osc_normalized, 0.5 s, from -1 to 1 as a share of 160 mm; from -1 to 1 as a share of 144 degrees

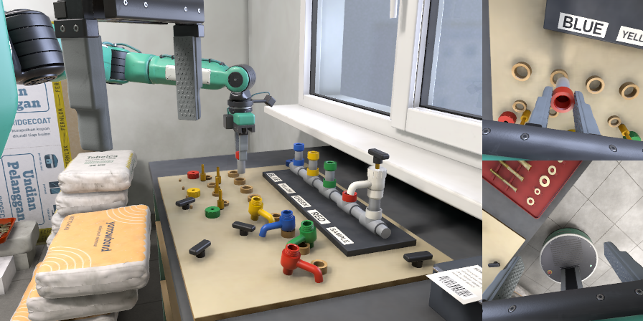R 557 -38 344, 0 0 -100, 0 -100 0, 110. L 301 692 98, -1 0 -100, 65 -76 0, 28. Base. Camera 760 -305 403, -40 87 -28, 91 41 -2

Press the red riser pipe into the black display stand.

[0.004, -0.001, -0.002, 0.000, 0.000, 0.000, -1.00, 0.731, -0.272, 0.249, -0.001, -0.001, 0.000, 0.67, 0.000, 0.000, 0.000]
